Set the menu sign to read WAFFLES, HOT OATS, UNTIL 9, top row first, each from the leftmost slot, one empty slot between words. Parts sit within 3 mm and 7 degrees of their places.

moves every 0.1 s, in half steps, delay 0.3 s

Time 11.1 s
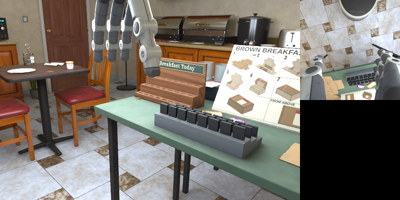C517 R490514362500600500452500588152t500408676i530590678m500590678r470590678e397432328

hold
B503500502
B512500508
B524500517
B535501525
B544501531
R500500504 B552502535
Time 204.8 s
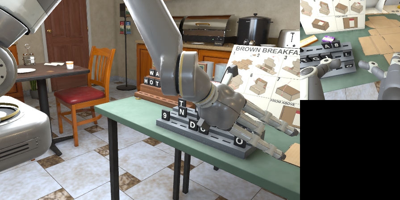C517 R561564400567560544553503415046t500464658i530623659m500534661r470624657e464450411

R500490503495522520500e466484504
R501490501497524521500
R502488504499524521500
R502490504501524520500
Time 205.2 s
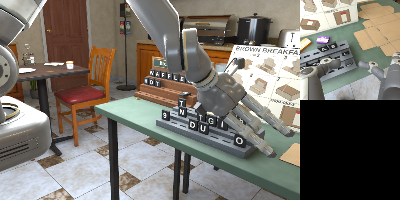C517 R561562400564570532539506408046t500464658i530623659m500534661r470624657e454445412

R503490503502524518500
R503490503504524520500
R501492501505524521500
R501492501506524520500
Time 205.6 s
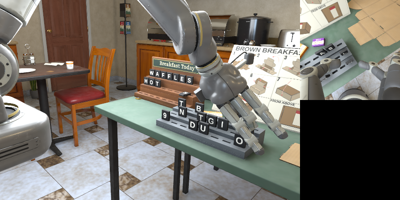C517 R561559400556580519518511402046t500464658i530623659m500534661r470624657e449442412

R501492501506524520500
R501492501506524520500
R503492500509526519500
R503492500511526518500
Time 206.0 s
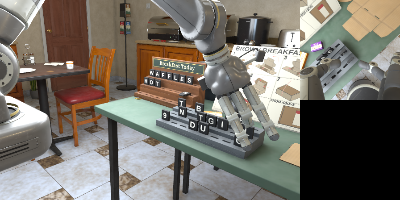C517 R561557400547587513497516401046t500464658i530623659m500534661r470624657e448445418

R503492500512524517500
R501490501513524515500
R501490501513526515500
R501490501513526515500
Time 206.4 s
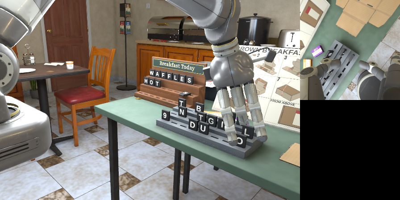C517 R561555401536593511475521406046t500464658i530623659m500534661r470624657e451451424

R503490500515524514500
R503490500516524512500
R503488500516526512500
R501488501517524511500
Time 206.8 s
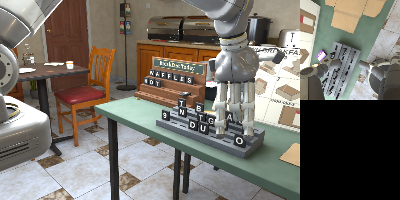C517 R561553401528595515454527415046t500464658i530623659m500534661r470624657e455454425

R500490500513518507500
R501492499507510504500
hold
hold
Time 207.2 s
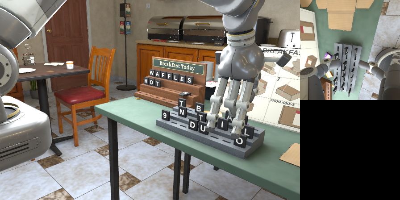C517 R562551401523595521436531430046t500464658i530623659m500534661r470624657e459455423

hold
hold
Rt500498502m500502502
Rt500487512m500514511
Rt500468519m500535518
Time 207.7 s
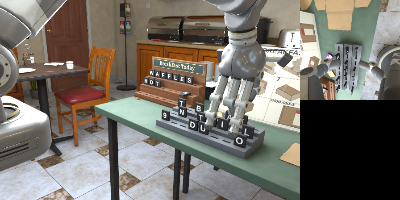C517 R562550401523595523434532432046t500464658i530623659m500534661r470624657e459455422

Rt500451516m500544516
Rt500458508m500538508
Rt500472500m500520501
Rt500487497m500512498
hold
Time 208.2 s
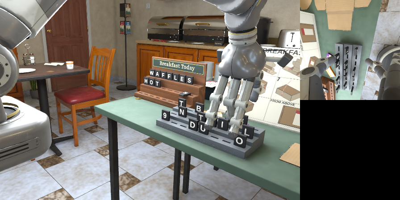C517 R562550401523595523434532432105t500437676i530623659m500565678r470624657e459455422

Rt500498499
Rt500500498m500497500
Rt500515505m500484505
Rt500524508m500484505
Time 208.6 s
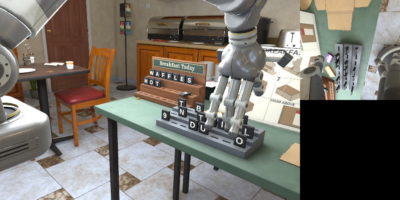C517 R562550401523595523434532432152t500409676i530623659m500588678r470624657e459455422

Rt500524507m500484504
Rt500525506m500484503
Rt500523504m500484503
Rt500520502m500484502
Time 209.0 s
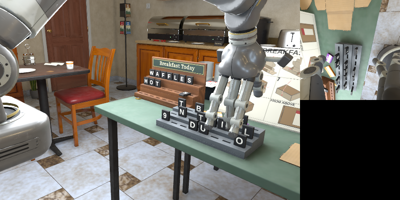C517 R562550401523595523434532432137t500418679i530623659m500578682r470624657e459455422

Rt500516501m500484501
Rt500511500m500484501
Rt500510499m500484500
Rt500509498m500484499
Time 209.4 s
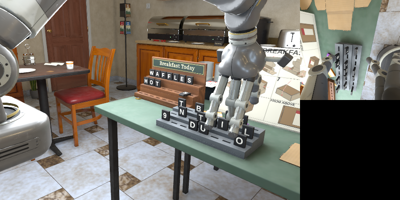C517 R562550401523595523434532432093t500444685i530623659m500560685r470624657e459455422

Rt500509498
Rt500509497m500491498
R499506501t500518493m500481493
R499514501t500513494m500487494
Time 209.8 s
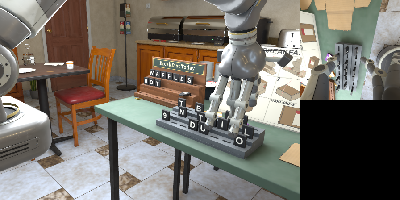C517 R562550401523595523434532432061t500457684i530623659m500541685r470624657e459455422

R500530500t500510494
R501548499
R500554500t500502498
R500544500
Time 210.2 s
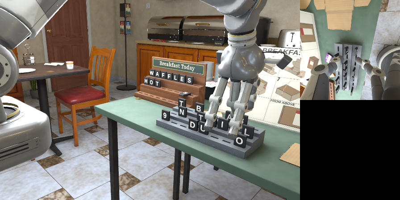C517 R562552401523595523434532432028t500472679i530623659m500523680r470624657e460455422

R500526500
R499514499
hold
hold
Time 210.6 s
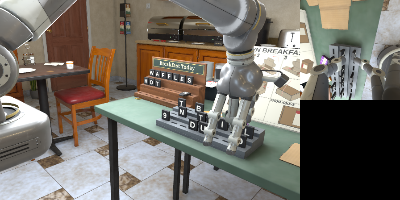C517 R562562401522595523434532432023t500476676i530623659m500522678r470624657e463459424

hold
R500516500t500505500i500502498m500494500
R497532500
R497530500t500505500
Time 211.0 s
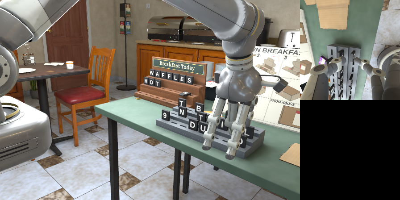C517 R562564401523595523434532432022t500476676i530623659m500522678r470624657e464460424

R499518499t500505500m500494500
R499508499t500505500m500494500
R500504500t500505500m500494500
Rt500501500m500498499
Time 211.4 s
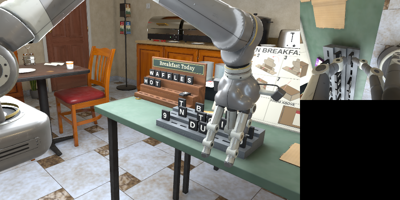C517 R561569401523595523434532432012t500481676i530622659m500517678r470624657e465462425

Rt500502498i500500499m500495497r500497503
Ri500498502r500495504
Rt500504498i500497502m500494498r500494505
R500498500i500499501r500493506
R500490500
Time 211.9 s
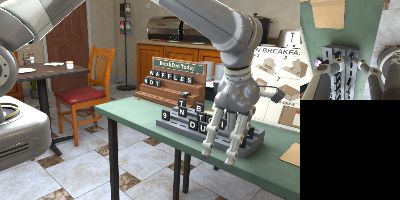C517 R561570401523595523434532432008t500483676i530621660m500514678r470624657e466462425

R500480500i500501499r500494505e494496500
R500464500r500494504e490488499
R500448503e483478495
R495434514i500498501r500497502e472474495
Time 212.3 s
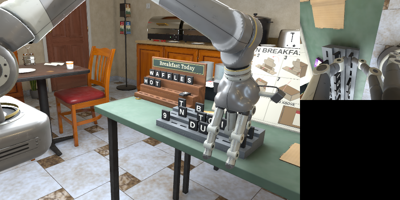C517 R561570401523595523434532432007t500483675i530616664m500513678r470617663e465462425

R487430532i500497502e459472500
R477442560501500501500i500496503e448478515
R469460583i500496503
R464478595
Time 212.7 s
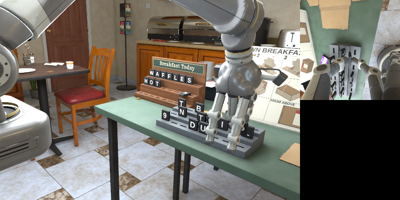C517 R561558402523595523434532432006t500484675i530616664m500513678r470611667e461457424

R461490598500500500500
R460496599
R461498600
R462498599
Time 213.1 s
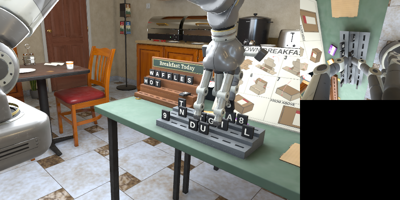C517 R554549419523595523434532432005t500484675i530612667m500513678r470611668e448454429

R461498598
R461498600
R461498600500500500500
R463498599500502500500e454528531
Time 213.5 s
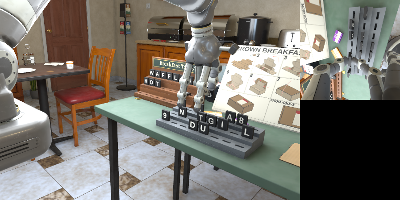C517 R547548439523595523434532432005t500484675i530611668m500513678r470611668e435456437

R462496599e459530530
R460498599e463528525
R460498599e465528522
R462498599
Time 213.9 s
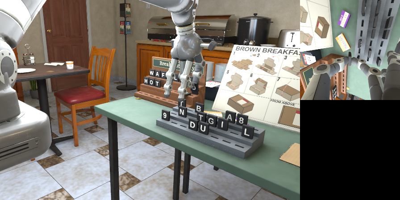C517 R537547464523595522433532433005t500484675i530611668m500513678r470611668e424461444

R462498599
R462502599
R464508598
R469520592
